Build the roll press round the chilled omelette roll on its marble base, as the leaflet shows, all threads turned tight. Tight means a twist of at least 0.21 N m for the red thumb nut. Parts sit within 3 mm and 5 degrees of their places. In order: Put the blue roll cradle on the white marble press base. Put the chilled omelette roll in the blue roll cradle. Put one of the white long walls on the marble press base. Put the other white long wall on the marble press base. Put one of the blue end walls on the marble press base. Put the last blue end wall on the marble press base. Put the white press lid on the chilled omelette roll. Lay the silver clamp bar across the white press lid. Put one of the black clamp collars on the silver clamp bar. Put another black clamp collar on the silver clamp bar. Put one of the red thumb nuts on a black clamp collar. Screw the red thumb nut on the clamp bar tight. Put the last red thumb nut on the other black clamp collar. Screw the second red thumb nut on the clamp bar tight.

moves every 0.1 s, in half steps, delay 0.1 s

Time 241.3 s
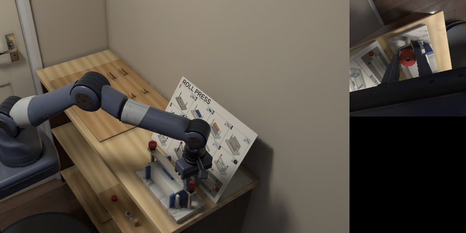C539 R524744460500600500411500454031e444668485

R499498504502562500500
R499498504502560500500
R499498504502560500500
R499498504502560500500
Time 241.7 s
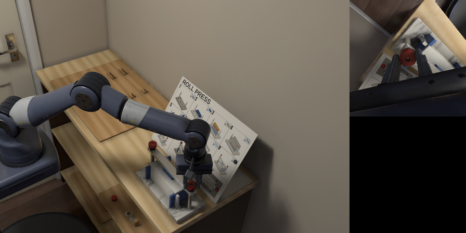C539 R524744460500600500400500499031e445668485

R499498504502560500500
R499498504500560500500
R499498504500560500500
R499498504502560500500
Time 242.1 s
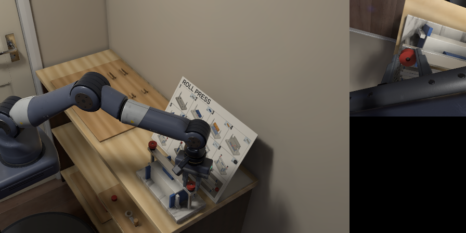C539 R524744460500600500410500543031e445668485

R501498504502562500500
R501498504500562500500
R500498502500562500500
R498498502500560500500
